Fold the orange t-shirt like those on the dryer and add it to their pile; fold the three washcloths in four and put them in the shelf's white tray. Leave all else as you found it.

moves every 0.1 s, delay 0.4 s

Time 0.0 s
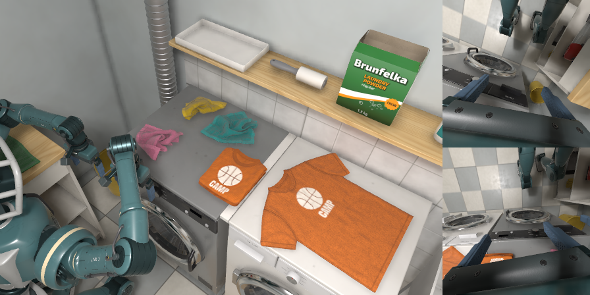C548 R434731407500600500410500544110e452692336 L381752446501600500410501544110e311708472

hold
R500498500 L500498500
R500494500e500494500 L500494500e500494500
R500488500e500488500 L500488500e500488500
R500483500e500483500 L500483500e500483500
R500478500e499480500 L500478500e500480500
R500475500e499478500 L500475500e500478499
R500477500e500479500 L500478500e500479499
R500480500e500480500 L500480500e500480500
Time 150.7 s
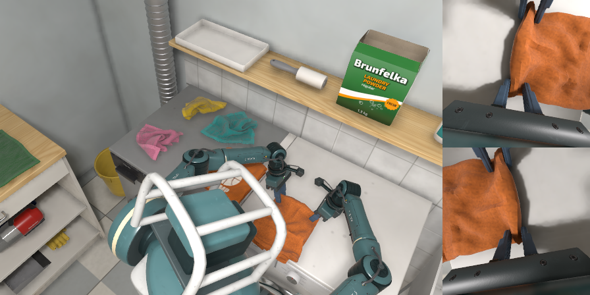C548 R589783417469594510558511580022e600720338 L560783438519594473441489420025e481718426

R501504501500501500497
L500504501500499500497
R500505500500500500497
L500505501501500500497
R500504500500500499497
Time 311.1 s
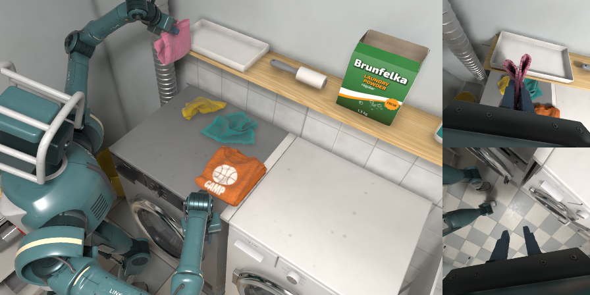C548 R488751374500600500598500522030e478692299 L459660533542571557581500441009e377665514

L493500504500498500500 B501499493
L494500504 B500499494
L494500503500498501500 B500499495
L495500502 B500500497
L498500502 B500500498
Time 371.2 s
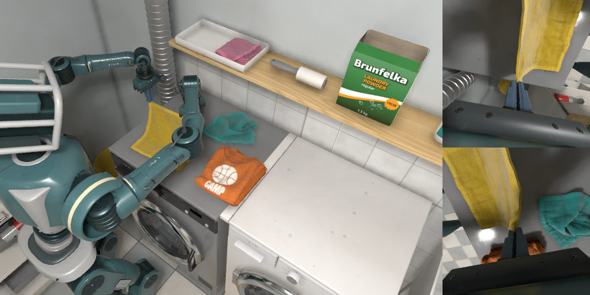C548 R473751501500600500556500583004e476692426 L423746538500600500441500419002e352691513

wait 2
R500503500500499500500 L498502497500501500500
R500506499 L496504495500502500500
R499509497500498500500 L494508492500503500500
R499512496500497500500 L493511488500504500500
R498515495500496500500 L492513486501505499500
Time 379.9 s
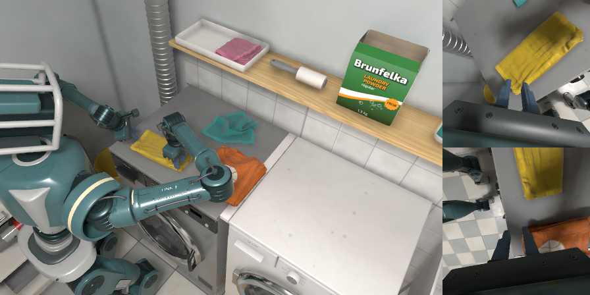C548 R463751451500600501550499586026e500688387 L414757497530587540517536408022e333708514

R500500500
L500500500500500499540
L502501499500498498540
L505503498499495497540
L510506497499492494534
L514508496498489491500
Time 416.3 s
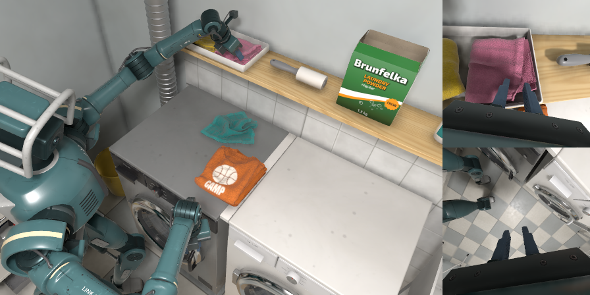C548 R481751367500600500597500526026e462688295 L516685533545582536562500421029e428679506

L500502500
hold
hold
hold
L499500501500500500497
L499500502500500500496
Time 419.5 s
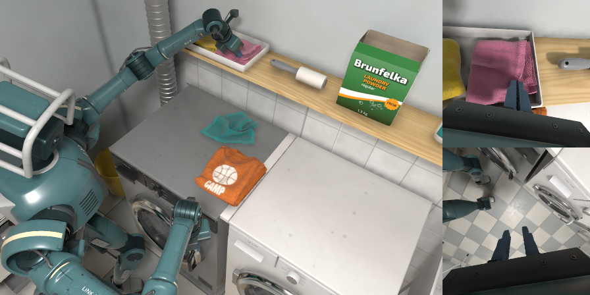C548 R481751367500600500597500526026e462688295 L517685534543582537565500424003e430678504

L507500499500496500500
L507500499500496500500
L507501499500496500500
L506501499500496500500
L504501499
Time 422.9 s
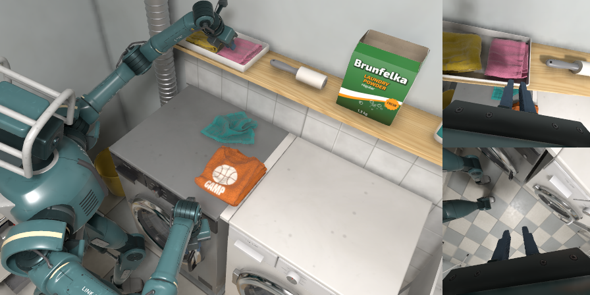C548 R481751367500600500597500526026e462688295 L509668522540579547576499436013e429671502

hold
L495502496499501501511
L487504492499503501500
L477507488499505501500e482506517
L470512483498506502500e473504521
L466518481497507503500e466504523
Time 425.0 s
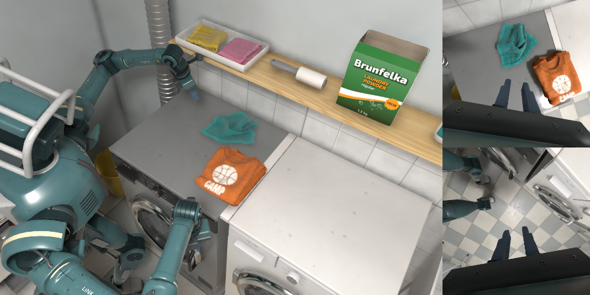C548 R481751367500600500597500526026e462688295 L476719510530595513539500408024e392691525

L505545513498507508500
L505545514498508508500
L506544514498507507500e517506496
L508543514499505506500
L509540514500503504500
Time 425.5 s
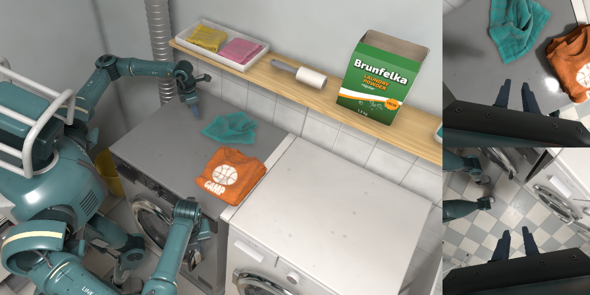C548 R481751367500600500597500526026e462688295 L475745516515599504525500403024e393696525

L508537513500502503500
L507527510500502502500
L505517506500501501500
L502508503
L501502501500500500500
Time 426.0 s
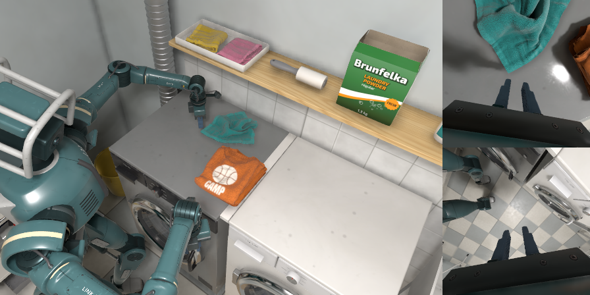C548 R481751367500600500597500526026e462688295 L479769523502600500514500401024e404701523

hold
hold
L500502501
L500505502
L500509503
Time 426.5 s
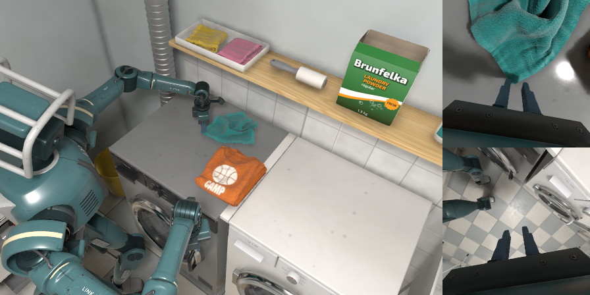C548 R481751367500600500597500526026e462688295 L481777527500600500512500401024e408705520

L499511503
L499510502
L500506502
L500503501
L500501501
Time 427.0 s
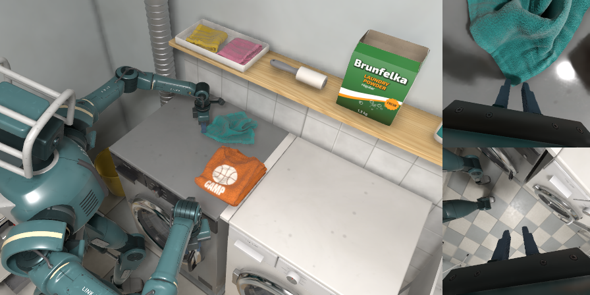C548 R481751367500600500597500526026e462688295 L481779527500600500512500401024e409706520

hold
hold
hold
L500501500
L500503500
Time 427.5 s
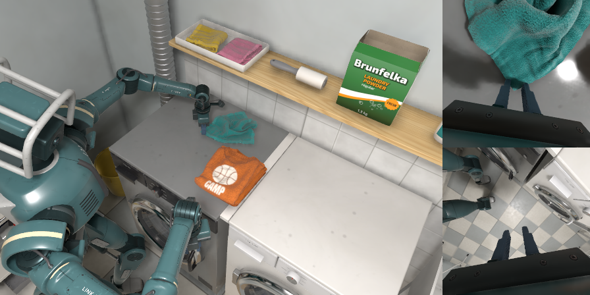C548 R481751367500600500597500526026e462688295 L481783528500600500512500401024e409707520

L500504500
L500503500
L500503500
L500503500
L500503500
hold
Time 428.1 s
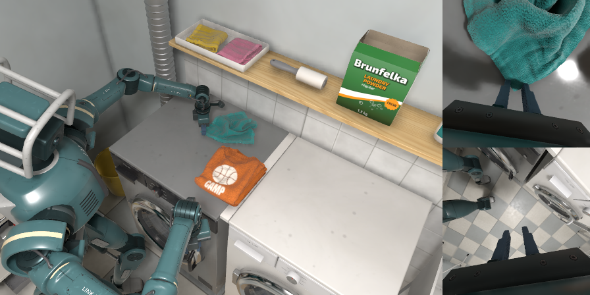C548 R481751367500600500597500526026e462688295 L481784528500600500512500401024e410707520

hold
L500503500500500500497
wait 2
L500503500500500500497
hold
L499504500500500500497
hold
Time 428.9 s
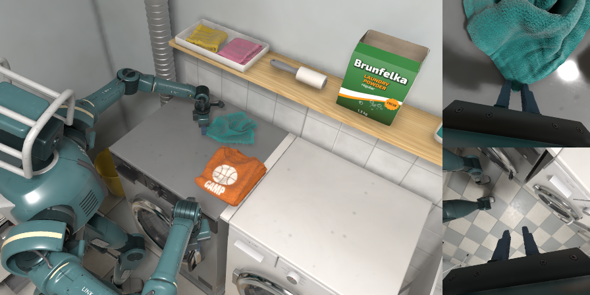C548 R480751367500600500597500526026e462688295 L481784528500600500512500401021e410707520

L499503500500500501497
hold
L500504500500500501497
hold
L499503500500500500497
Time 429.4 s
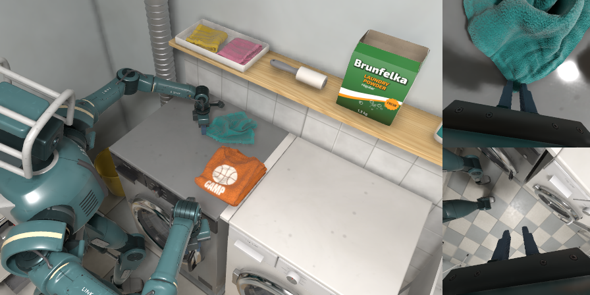C548 R480751367500600500597500526026e462688295 L481784528501600500512500401015e409707520

hold
hold
L499504500
hold
hold
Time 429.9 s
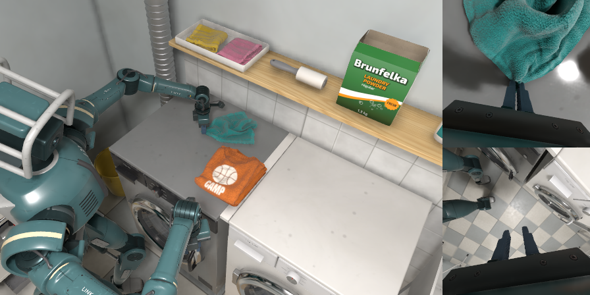C548 R480751367500600500597500526026e462688295 L481784528500600500512500401006e409707520

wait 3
L499503500
hold
hold
L499504500
hold
hold
L496501502500499501497
L492499503
L486497506499500501500
L481496507
L477497509500501501500
L475499509500501501504
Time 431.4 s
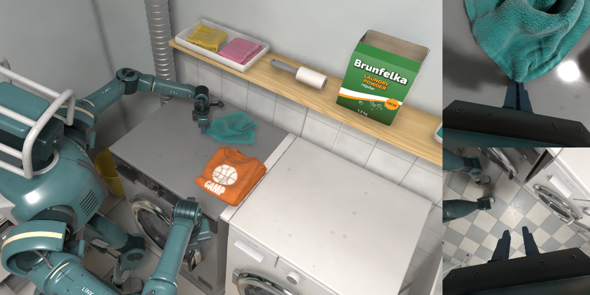C548 R481751367500600500597500526026e462688295 L480784529500600501513500401004e409707520

L474500509499501500500
L474500509499502500500
L474500508
L473500507500501500500
L473500507500501500500
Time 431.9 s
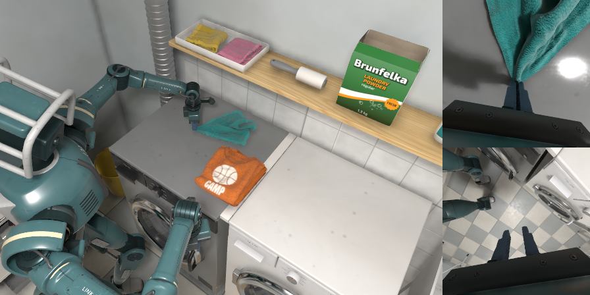C548 R481751367500600500597500526026e462688295 L468782533499600500511500401004e399705524

L473500506500502500500
L473500503500501500500
L473500500500499501500
L472500498
L473500496500499500500
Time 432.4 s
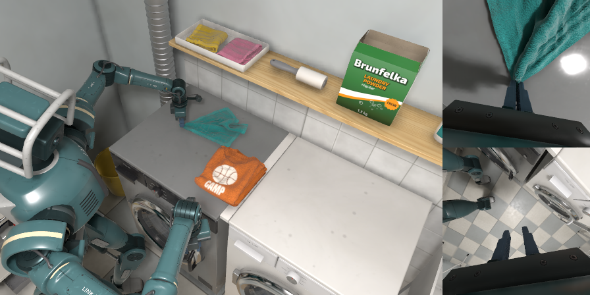C548 R481751367500600500597500526026e462688295 L455782537499600500509500400004e386703526

L473500495
L474500493499499500500
L475500492
L478500492500499500500
L484500494500499500500
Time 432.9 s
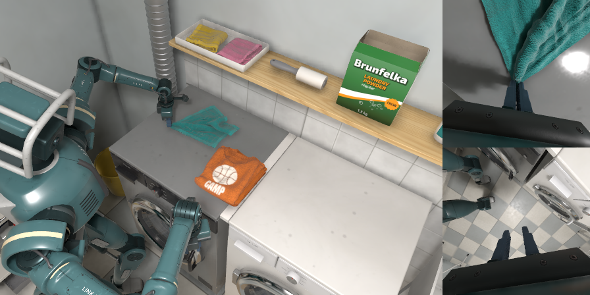C548 R481751367500600500597500526026e462688295 L439782536499600500509500400004e372699526

L489500496
L495500498
hold
hold
hold
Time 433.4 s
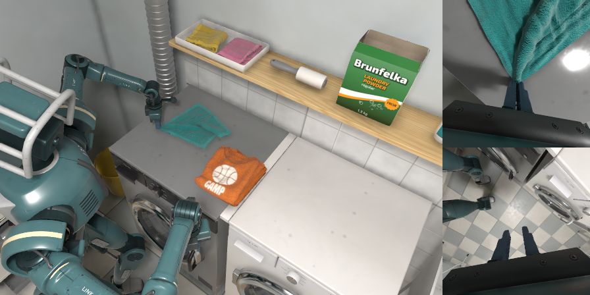C548 R481751367500600500597500526026e462688295 L428782533499600500511500401004e361696525

L501500500
L502500499 B500500502
L504500499 B500500503
L505500498500501500500 B500500504
L505500498 B500500505
L506500497500501500500 B500500507
L508500497500502500500 B500501508
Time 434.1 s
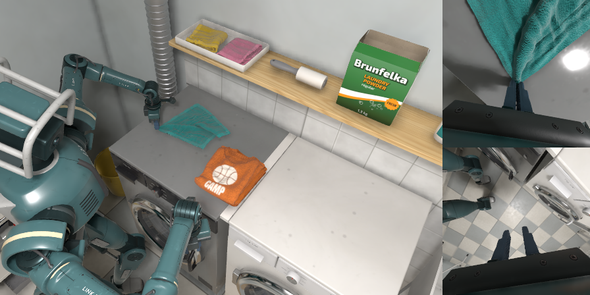C548 R481751367500600500597500526026e462688295 L427782532499600500511500401004e360695525

L510500496500502500500 B500501509
L510500496500502500500 B500500510
L511500495500502500500 B500500511
L513500495500502500500 B500500512
L514500495500503500500 B500501513
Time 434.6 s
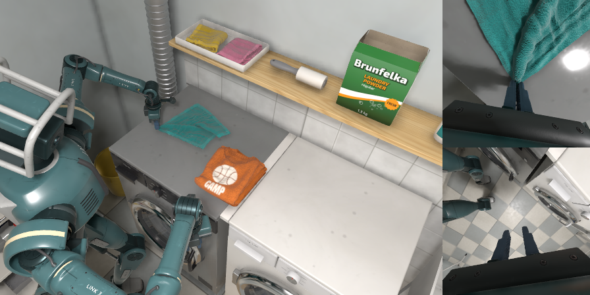C548 R481751370500600500596500528026e464688297 L427782532499600500511500401004e360696525

L515500494500503500500 B500501515
L515500494500503500500 B499501516
L516500493500503500500 B499500516
L517499492500504500500 B500500517
L518500492500504500500 B500500518
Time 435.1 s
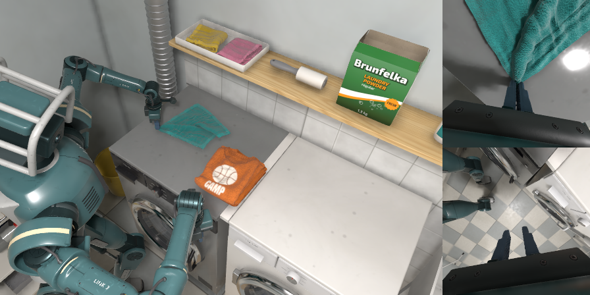C548 R482751375500600500594500533026e468688302 L427782532499600500511500401004e359698526

L519500493500504500500 B500501519
L520500492500504500500 B500501520
L521500491500504499500e519501503 B500501520
L521500491500504500500e520501502 B500501521
L522499491500504500500 B500501522
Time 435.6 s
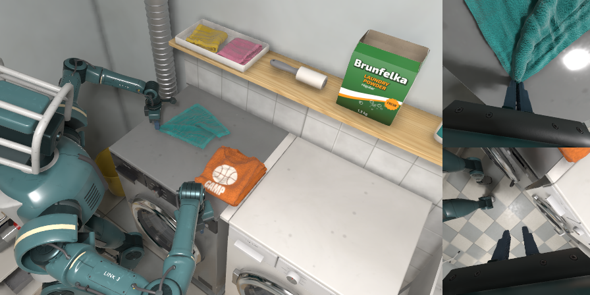C548 R483751383500600500592500539026e473688308 L427782532499600500510500401004e358701526

L522501490500505500500 B499501522
L523500490500505500500 B499501522
L523499490500505500500 B500500523
L524500490500505499500 B500500524
L525501490500505500500 B500501524
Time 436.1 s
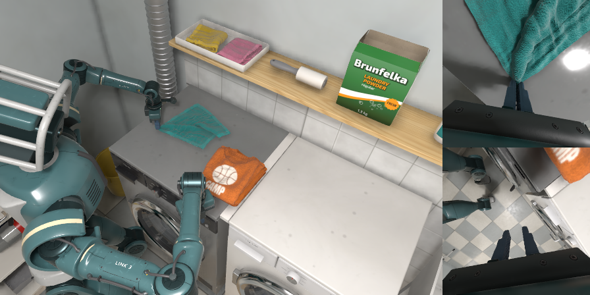C548 R483751392500600500589500546026e479688316 L428782532499600500511500401004e358703527

L524500490500505500500 B500501524
L524500489500505500500 B500501525
L525500489500504500500 B500501525
L525499489500505500500 B499501524
L525500490500505500500 B499501525
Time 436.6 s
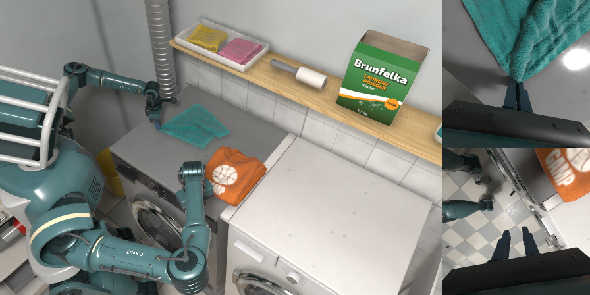C548 R482751402500600500584500554026e485688326 L428782532499600500510500400004e357705526

L525500489500505499500 B500501525
L525500490500505499500 B500501525
L525500490500505500500 B500501524
L524499489500505500500 B500501524
L524499489500505500500 B500501524
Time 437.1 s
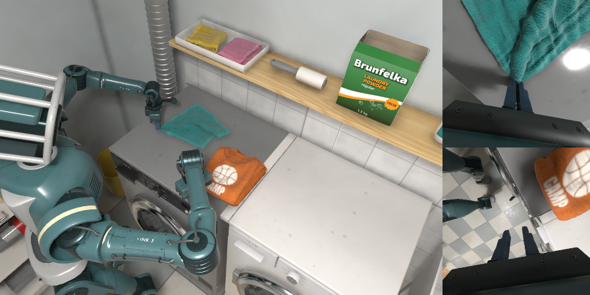C548 R480751412500600500579500562026e491688337 L428782532499600500510500401004e357708524

L524500490500505500500e522500497 B499501524
L523500490500505500500e523499497 B499500523
L523500490500505500500 B500500523
L523500490500504500500 B500501523
L523500490500504500500 B500501522
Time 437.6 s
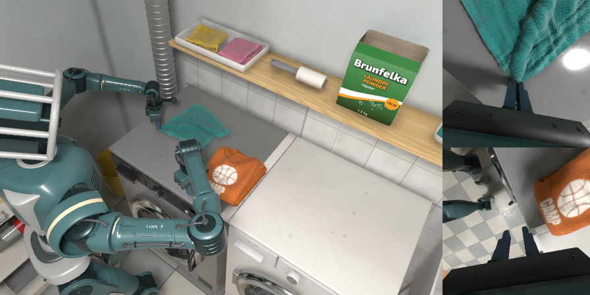C548 R477751423500600500573500569026e495688349 L429782532499600499510500400004e357709522

L521500491500504499500 B500501521
L521500491500504499500 B500501521
L520500491500504500500 B500501521
L519500492500504500500 B500500519
L519500492501504500500 B499500518
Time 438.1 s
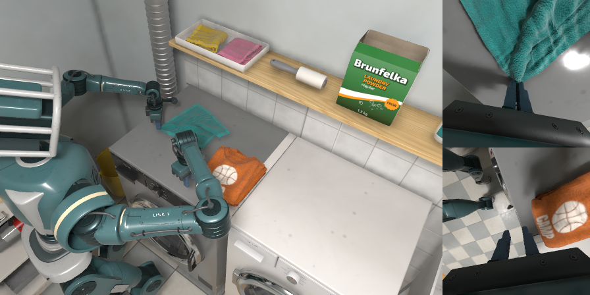C548 R474751431500600500567500574026e498688360 L429782532499600499510500400004e358710519

L518500492501504500500 B499501518
L516500493500504500500 B500501517
L516500494500503500500 B500501516
L516500493500503500500 B500500515
L514499493500503500500 B500500514
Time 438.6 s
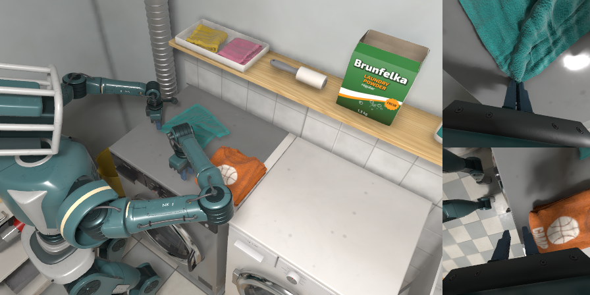C548 R471751439500600500561500580026e500688370 L429782531499600500510500400004e358711516

L512499495500502500500 B500500513
L512500496500502500500 B500501512
L511500495500502500500 B500501511
L510500495500502500500 B500500509
L508500497500502500500 B500500508
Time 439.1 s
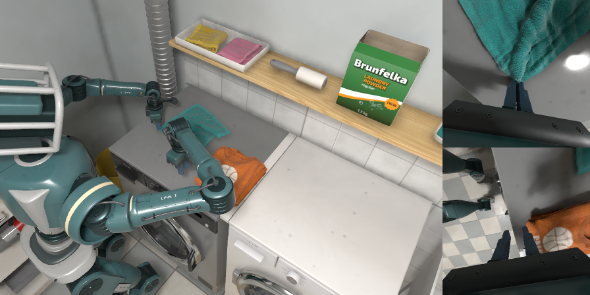C548 R468751444501600500556500583026e501688377 L429782531499600500509500400004e359711513

L507500497 B500500507
L506500498500501500500 B500500506
L505500498 B500500505
L504500498500501500500 B500501504
L502500499
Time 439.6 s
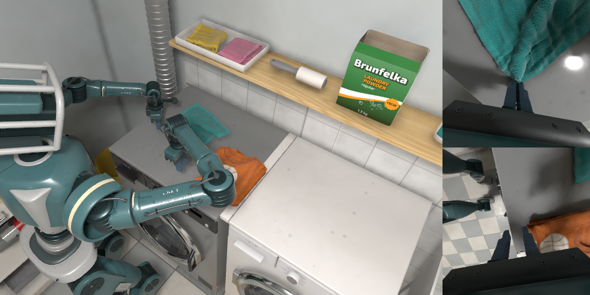C548 R465751448500600500553500585026e501688383 L429782531499600500510500400004e359712511

hold
hold
R501500501
R502501505500502500500
R503503511500505500500
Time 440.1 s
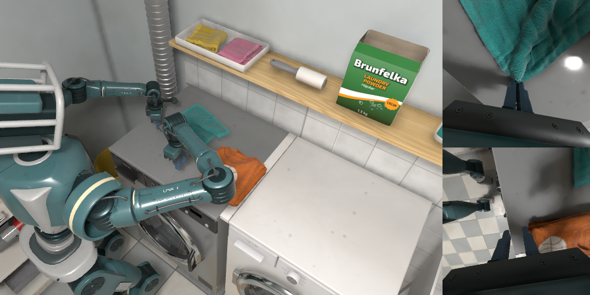C548 R464751450501600500552500586026e501688385 L429782532499600500510500400004e359712510

R506506520500508500500
R508509528500510500500
R509511533500513500500
R510511535501514500500
R510513535501515500500
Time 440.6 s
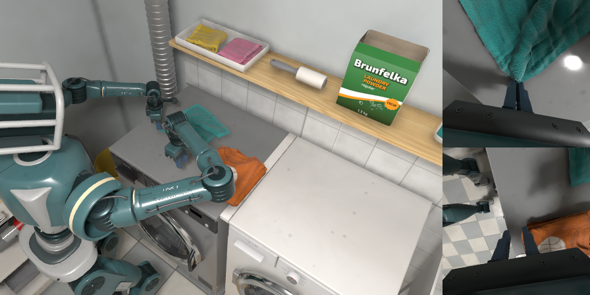C548 R465752453500600500556500583026e501688387 L429782532499600500510500400004e360712510

R510514535501515500500
R510515534500514500500
R510515534500514500500
R509517534501514500500
R509518534501514500500
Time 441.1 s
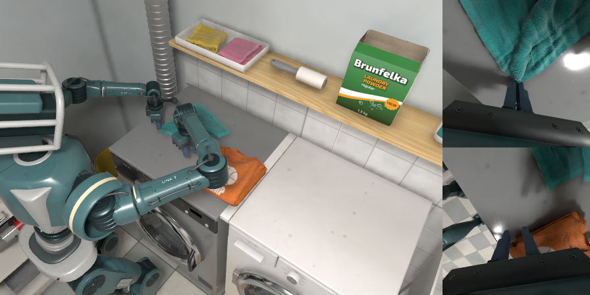C548 R471758471500600500575500566026e496692400 L429782532499600500510500400004e360712510

R509519533501514500500
R508519531501513500500
R507520529501512499500
R506519527501510499500
R505515521500508500500
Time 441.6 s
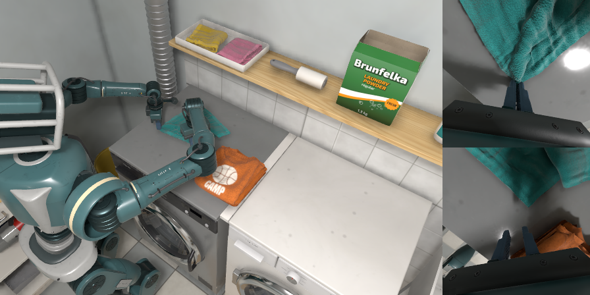C548 R476767490499600499590501544026e488698415 L429782532499600500510500400004e360712510

R503509513500505500500
R502504506
R501501502501501499500
hold
hold
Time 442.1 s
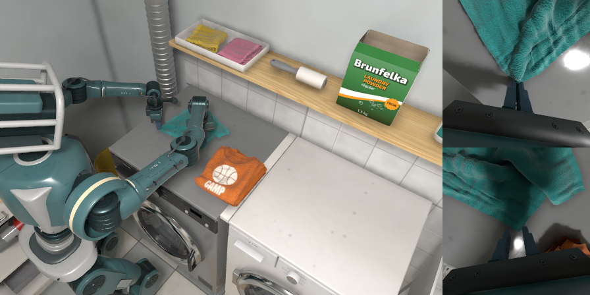C548 R479777503499600499597501526026e473706430 L429782532499600500510500400004e360712510

R500502500
R501505499
R501510499
R501512499
R500510499
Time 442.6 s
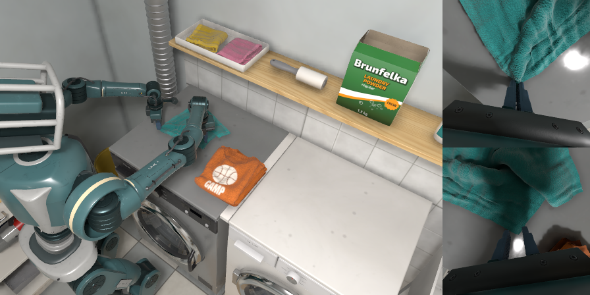C548 R480778504500600500597500524026e471707431 L429782532499600500510500400004e360712510

R501506499
hold
R500501500
hold
hold
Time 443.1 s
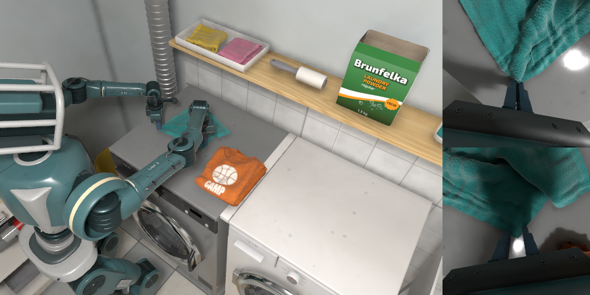C548 R480782504500600500597500524026e470709431 L429782532499600500510500400004e360712510

hold
R500501500
R500502500
R500503500
R499503500
R499503500
R500503500500500501497
R501503500
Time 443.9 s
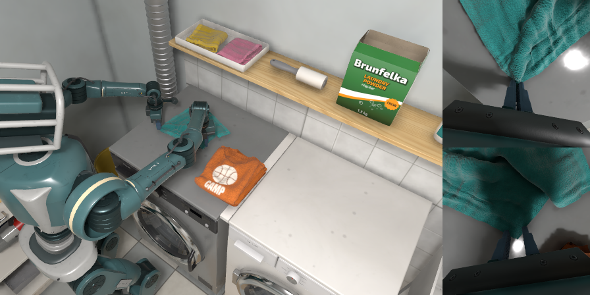C548 R480783504500600500597500524026e470710431 L429782532499600500510500400004e360712510

R500502500500500500500
R500502500
hold
hold
R500502500500500500497
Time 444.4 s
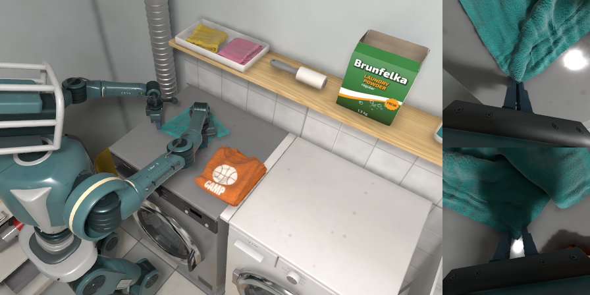C548 R480785504499600500597500524023e469711432 L429782532499600500510500400004e360712510

R500503500500500500496
hold
R500503500500500500497
hold
R500503499499500500497
